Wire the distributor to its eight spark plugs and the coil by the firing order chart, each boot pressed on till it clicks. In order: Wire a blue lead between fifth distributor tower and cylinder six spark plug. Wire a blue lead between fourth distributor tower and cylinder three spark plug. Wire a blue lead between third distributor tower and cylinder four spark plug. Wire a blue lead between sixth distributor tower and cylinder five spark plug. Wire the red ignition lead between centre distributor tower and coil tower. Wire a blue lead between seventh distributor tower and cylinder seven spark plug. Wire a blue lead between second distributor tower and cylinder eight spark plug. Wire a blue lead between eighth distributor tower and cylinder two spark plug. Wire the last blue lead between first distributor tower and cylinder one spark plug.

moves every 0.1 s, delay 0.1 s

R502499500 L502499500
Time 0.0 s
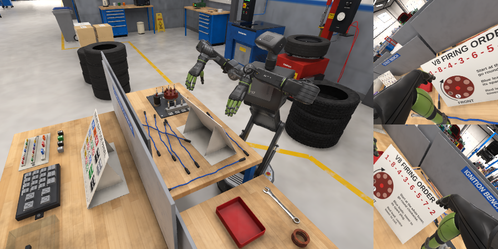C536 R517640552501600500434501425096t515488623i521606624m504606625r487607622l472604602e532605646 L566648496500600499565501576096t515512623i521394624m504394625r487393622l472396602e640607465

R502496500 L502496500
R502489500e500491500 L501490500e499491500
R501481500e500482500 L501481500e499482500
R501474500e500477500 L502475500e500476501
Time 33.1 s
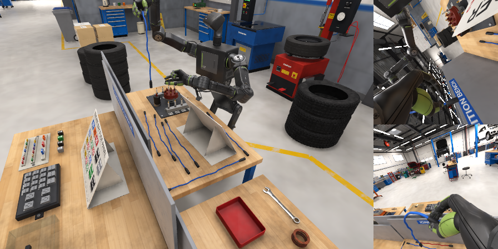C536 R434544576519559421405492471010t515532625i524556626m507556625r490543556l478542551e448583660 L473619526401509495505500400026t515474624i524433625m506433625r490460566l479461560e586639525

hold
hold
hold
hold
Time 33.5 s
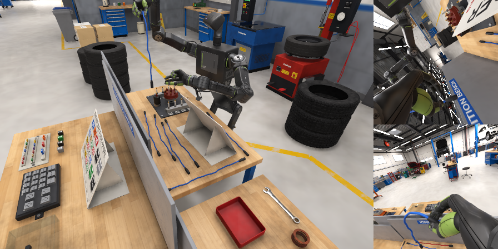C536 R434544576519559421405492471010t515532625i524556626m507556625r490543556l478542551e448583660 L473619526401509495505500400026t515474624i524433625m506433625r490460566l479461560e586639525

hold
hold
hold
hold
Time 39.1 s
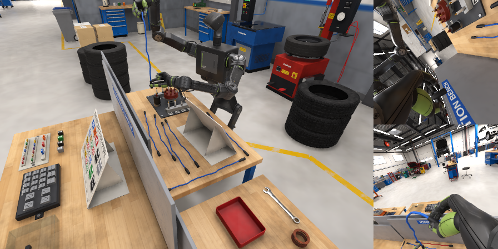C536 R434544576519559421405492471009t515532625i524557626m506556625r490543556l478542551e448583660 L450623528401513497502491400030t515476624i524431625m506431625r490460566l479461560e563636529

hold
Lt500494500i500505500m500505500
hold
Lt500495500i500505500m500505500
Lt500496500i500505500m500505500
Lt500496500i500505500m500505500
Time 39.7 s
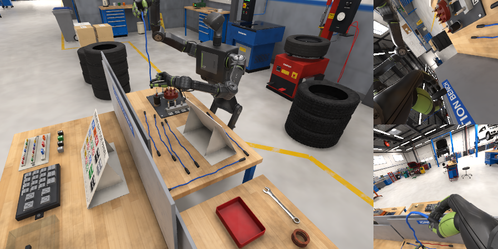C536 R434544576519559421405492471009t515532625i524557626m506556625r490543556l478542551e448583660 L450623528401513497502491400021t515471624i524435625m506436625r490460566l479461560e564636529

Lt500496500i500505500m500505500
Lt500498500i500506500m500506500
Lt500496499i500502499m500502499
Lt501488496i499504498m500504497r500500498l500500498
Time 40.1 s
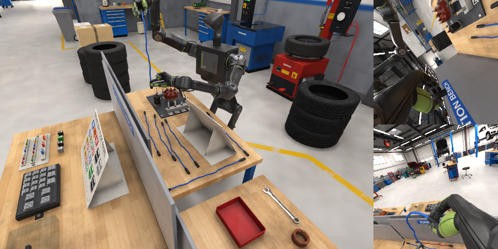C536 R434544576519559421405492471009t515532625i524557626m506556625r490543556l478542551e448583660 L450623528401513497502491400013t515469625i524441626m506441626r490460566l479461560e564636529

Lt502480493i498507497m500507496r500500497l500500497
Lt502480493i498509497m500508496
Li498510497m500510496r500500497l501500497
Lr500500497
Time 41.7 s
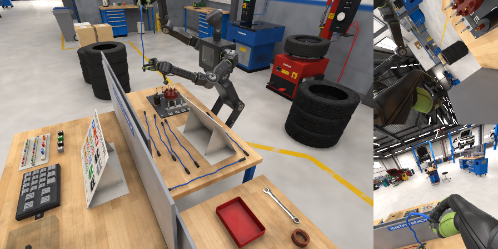C536 R426543648497558419400492498009t514532625i524556625m507556625r490543556l478542551e461583722 L428623597404513524475490404010t515466624i524441626m507441626r490459557l478459552e537636565

Lr500499499
hold
hold
hold
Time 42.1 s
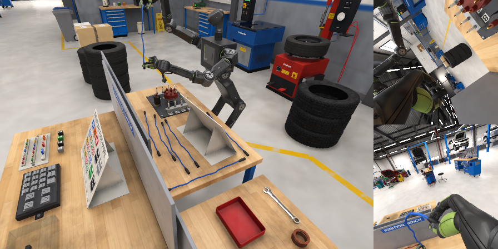C536 R427544655494559419400492502009t514532625i524556625m507556625r490543556l478542551e465583729 L427623604405513527471491405010t515466624i524441626m507441626r490458556l478458551e535636571

R504497509499500500500
hold
R503498503
hold
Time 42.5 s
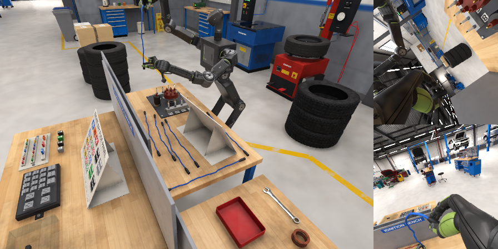C536 R426544655494559419400493502009t514532625i524556625m507556625r490543556l478542551e465583730 L426623604405513528471491405010t515466624i524441626m507441626r490458556l478458551e535636570

hold
Rt501522492i499494497
R502498501
R504504503 L503499503500498500500
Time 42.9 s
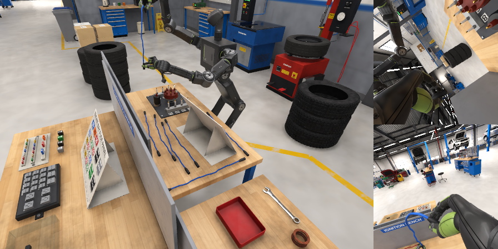C536 R426544654495559419400493501009t514532625i524556625m507556625r490543556l478542551e465583730 L426624603405513527471491405010t515466624i524441626m507441626r490458556l478458551e535636571

R505516505498499500500 L505500505500494500500
R505529505498497499500 L507502507500490501500
R505537506498497499500 L507503509500488501500
R506543507497497499500 L508503510501486501500
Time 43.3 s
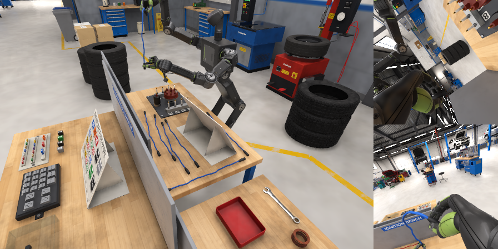C536 R427549655495558419400493501009t515532625i524556625m507556625r490543556l478542551e462590734 L427624605403513522477491403010t515466624i524441626m507441626r490458556l478458551e538637568

R507549507497496498500 L509503512501484501500
R508547507497496498500e496541528 L510503512501485501500
R507539506497496499500 L509501510501488501500
R506532505498497499500 L507502508500489500500
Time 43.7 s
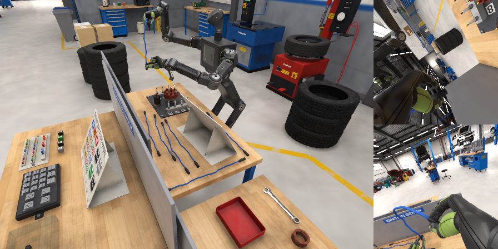C536 R430571658501554416400495496009t515532625i524556625m507556625r490543556l478542551e458608745 L430626609401511498501492400010t516466624i524441626m507442625r490458556l478458551e546635563

R505530504499497499500 L507502509500490500500
R505530504499497499500t501522492i499494498m498487493 L507502510501492501500
R505530504498497499500 L507503510501491501500e497518504
R505531504498498499500 L506503509501490500500e494527508
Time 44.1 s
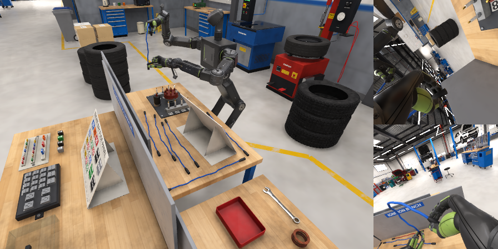C536 R432584660505552414400496491009t515532625i524556625m507556625r490543556l478542551e459619753 L433627612402510483516493402010t516466624i524441626m507442625r490458556l478458551e548629560

R505535505498497499500 L506501509501488501500e491532512
R506544506497496499500 L507503510500485501500
R506551506496495498500 L508504512500482501500
R506551506495493497500e523528532 L508503512501481502500
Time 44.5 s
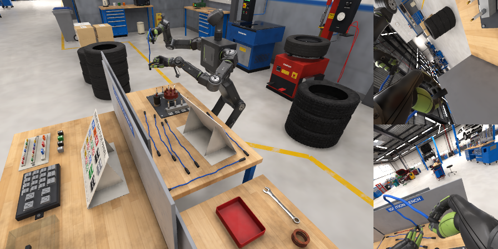C536 R434601662510548413401497487009t515532625i525556625m506556625r490543556l478542551e463631762 L435629615406510466533494406010t516466624i524441626m507442625r490458556l478458551e545642565

R505550505493491497500 L508504512501482502500
R504549504492489496500 L509506513500482501500
R503548503491488495500 L511509513500483501500
R501548502489487495500 L512514513500484501500
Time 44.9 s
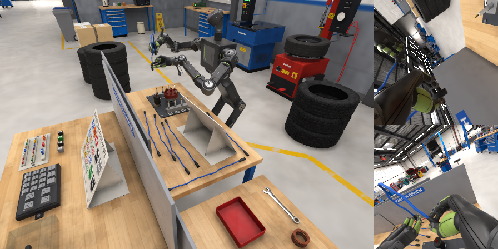C536 R437620664521540411403500477009t515532625i525556625m506556625r490543556l478542551e474642775 L438631619417509445555496416010t516467624i524441626m507442625r490458556l478458551e537654576

R500549501489487495500 L514519514500485501500
R500548501489487495500 L516524515500487501500
R501548501489487496500 L518530516501488501500e498521524
R502548501489486496500 L520534516500489500500e500518521
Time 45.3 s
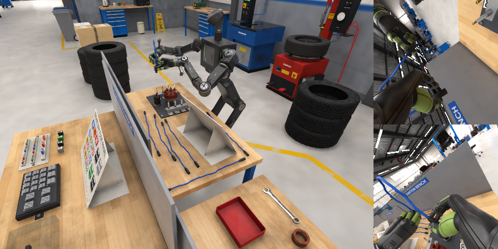C536 R438643666544521413410503456009t515532625i525556625m506556625r490543556l478542551e482655777 L444640625433508426574498432010t516467624i524441626m507442625r490458556l478458551e533664588

R504546499489487496500 L521537516500490500500e503519520
R506542496491488496500 L520537515500491501500e507521521
R509538492493490497500 L517535512500492501500e508520519
R510531490495493499500 L514530508500493500500e508515515
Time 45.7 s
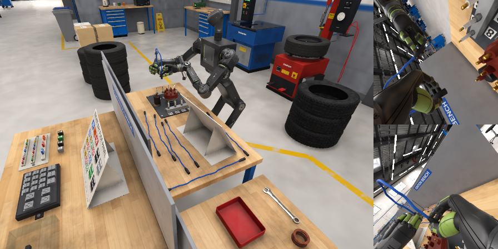C536 R440662666561503421420500439009t515532625i525556625m506556625r490543556l478542551e488674765 L453656631445509417583499444010t516467624i524441626m507442625r490458556l478458551e535672596

R511525489497496499500 L510524503500494500500
R511517489 L506518500500496500500
R510511491500499500500t502522492 L503512497500498500500
R507506493 L500505496
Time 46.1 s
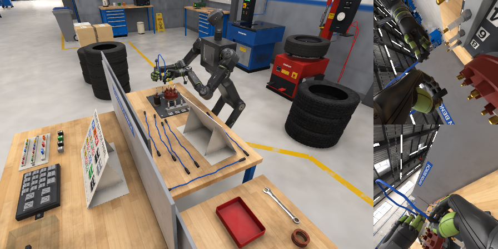C536 R444674662566497425425498434009t515532625i525556625m506556625r490543556l478542551e491680758 L457667633452508413588500452010t516467624i524441626m507442625r490458556l478458551e538678601

R504503496 L499502496
L500500497
R502499499
hold
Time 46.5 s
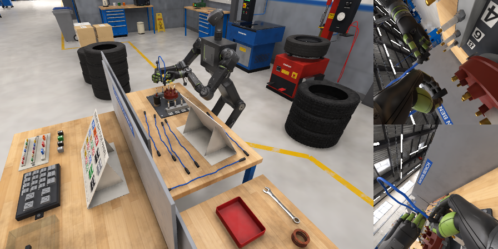C536 R446676660566497425425498434009t515532625i525556625m506556625r490543556l478542551e492681757 L457669632452508412588500452010t516467624i524441626m507442625r490458556l478458551e539678600

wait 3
R501498499
R501498498
hold
R502499499
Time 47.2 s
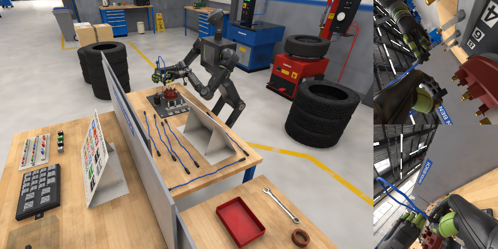C536 R446676660566497425425498434009t515532625i525556625m506556625r490543556l478542551e492681756 L457669632452508413588500452010t516467624i524441626m507442625r490458556l478458551e539678600

hold
hold
R502507500497500500500 L501504498501498499500
R503515501494500499500 L500509497502497498500t500482494i499509497m498510495r499499500
R504520501493500499500 L500512496503497498500
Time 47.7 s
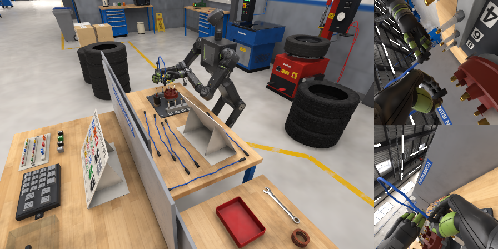C536 R446678660567495426425497434009t515532625i525556625m506556625r490543556l478542551e493682756 L457670632454510412589499454010t516467624i524441626m507442625r490458556l478458551e539678601

R503519501493500499500 L501512496502497498500
R502513500 L501508498i499508497m500508496
R502507500 L501504499
R501502500
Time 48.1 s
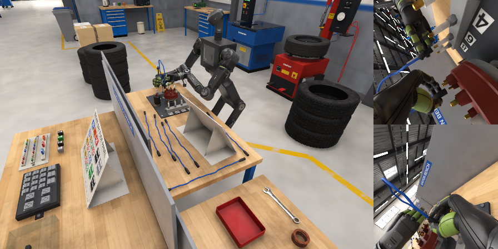C536 R447684660566488426425492434009t515532625i525556625m506556625r490543556l478542551e497687750 L456675630457513411590498456010t515467624i524441626m505442625r489457556l478458551e540680602

hold
hold
R502499499
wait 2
R501499499499500500500 L502501500501500501500
L502502500502500502500
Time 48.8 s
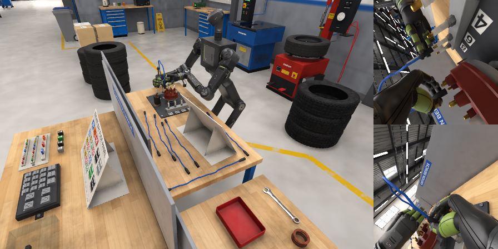C536 R447685660566488426425493434009t515532625i525556625m506556625r490543556l478542551e497687750 L456675630457513411590498456010t515467624i525441625m505442625r489457556l478458551e540680602

R501500499 L501502499
R501501500 L501502499
R501502500 L501503500
R502503500 L502503500
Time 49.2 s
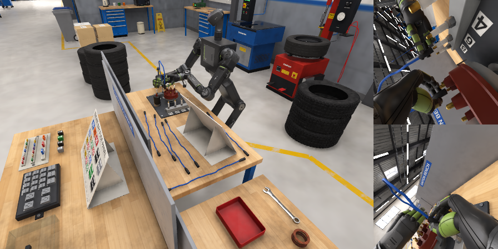C536 R447686660566487426425492434009t515532625i525556625m506556625r490543556l478542551e497687749 L456676630457513411590501456010t515467624i525441625m505442625r489457556l478458551e541681602

R502503499 L502503500
R501503499 L501503499
R501502499500500500500
hold
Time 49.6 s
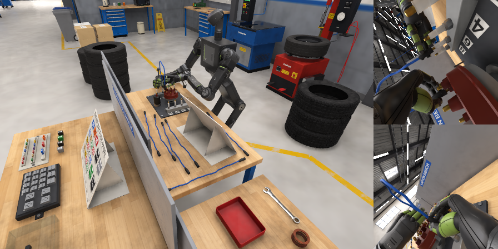C536 R447687660566487426425492434009t515532625i525556625m506556625r490543556l478542551e497687748 L456678630457513411590501456010t515467624i525441625m505442625r489457556l478458551e541681602

R502500500
hold
hold
hold
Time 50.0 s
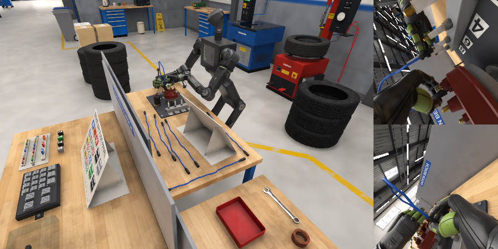C536 R447687660566487426425492434009t516532625i525556625m506556625r490543556l478542551e497687748 L456678630457513411590501456010t514466624i525441625m505441625r489457556l478458551e541681602

L502501499501500499500t504472488i497514494m500514493
L502502498t506462481i496519492m500519490
Lt506462480
Lt506462480i495519491
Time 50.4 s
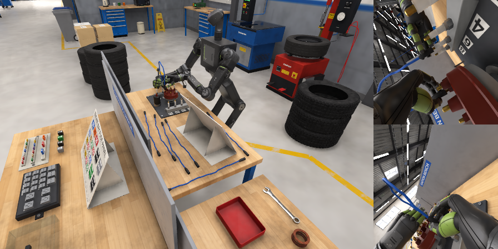C536 R447687660566487426425492434009t516532625i525556625m506556625r490543556l478542551e497687748 L456678630457514411590501456009t514466624i525442625m504442625r489457556l478458551e542681602

L502505498m505515492
L502508497t506462480i496520491
L503510497i498522490m505516491
R501500499t500522492i497493498m499486492 L503512497m502519490
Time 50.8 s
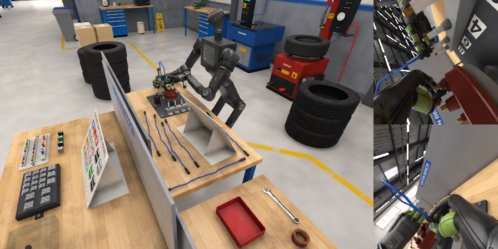C536 R447687660566487426425492434009t515532625i525556625m506557625r490543556l478542551e497687748 L457679630456514411590501456009t514465624i522441625m503442625r489457556l478458551e542681602

L505515495t506462480i494520492m499521489
L507516494t508463480i489517493m494521489e504501496
L508516494
L506515494i493520491m499523487
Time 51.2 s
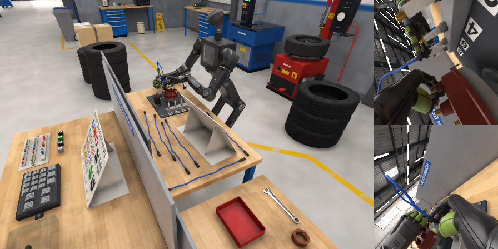C536 R447687660566487426425492434009t515532625i523557625m504556625r490543556l478542551e497688748 L456681630456513411589503455007t506462622i527441625m505439627r489457556l478458551e543682601

L505514494
L505513495
L505511495
hold
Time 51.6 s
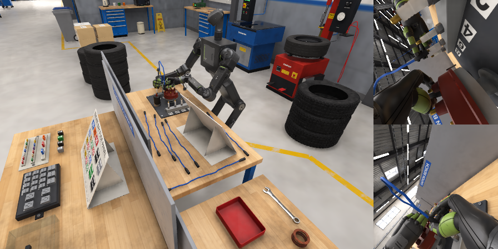C536 R447687660566487426425492434009t514532625i523557625m504557625r490543556l478542551e497688748 L457682630455513411589503455006t502460621i519439626m508438627r489457556l478458551e544682601

Lt518465481i501524489m497524486
L506511494t518464480i501525489m497525486
L507513493t518464480
L508513492m497526485
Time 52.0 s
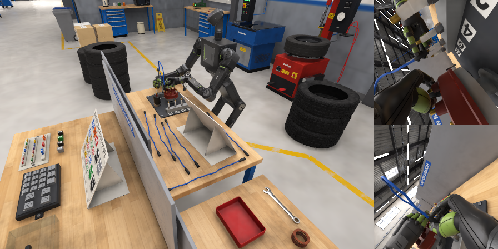C536 R447687660566487426425492434009t514532625i523557625m504556625r490543556l478542551e497688748 L457682629455513411589503455005t502459620i523440626m508438627r489457556l478458551e544682601

L509512490
hold
hold
Rt500521493i499492497m501485492 L508511494
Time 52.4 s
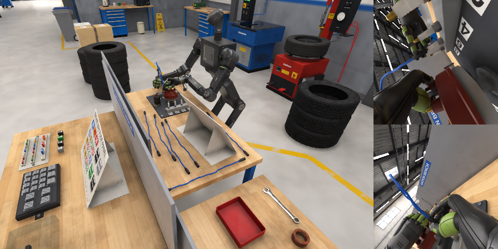C536 R447687660566487426425492434009t514532625i523557625m504556625r490543556l478542551e497688748 L457683628455513412589503455004t501455619i523438626m507436628r489457556l478458551e545682599

hold
hold
Lt516474484
hold
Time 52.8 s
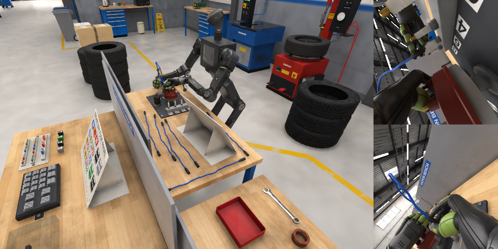C536 R447687660566487426425492434009t514532625i524556625m503556625r490543556l478542551e497688748 L457684627456514411590503456000t503451618i523439626m507439626r489457556l478458551e545682599

hold
hold
L509507502t516472482i496527487m498525485
L511506504t517470481i496528487m498526485
L514506504t517470480
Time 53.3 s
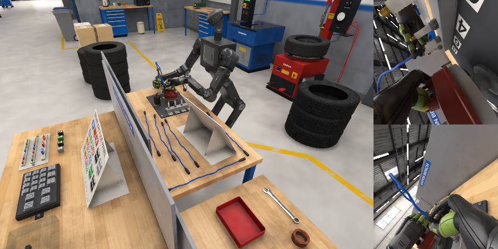C536 R447687660566487426425492434009t514532625i524556625m503556625r490543556l478542551e497688748 L457684627457514411590503457000t504451618i524439626m507439626r489457556l478458551e545682599

Rt499522492m502487493 L515506504
L515507505
hold
Rt497522492m500488494
